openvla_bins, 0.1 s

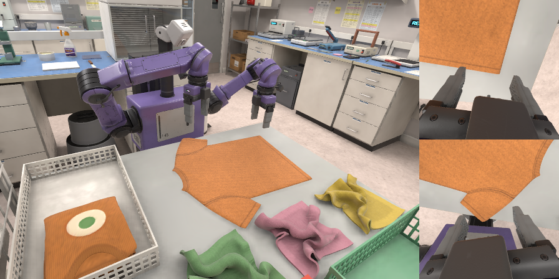R -48 -89 888, -5 86 51, -61 37 -70, 78. L 215 -81 1017, -5 86 51, -41 -48 78, 78. Base. Camera 1319, 5 -86 -51

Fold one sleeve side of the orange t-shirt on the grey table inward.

128 130 132 128 117 122 201 128 128 128 128 128 128 200 128 128 128
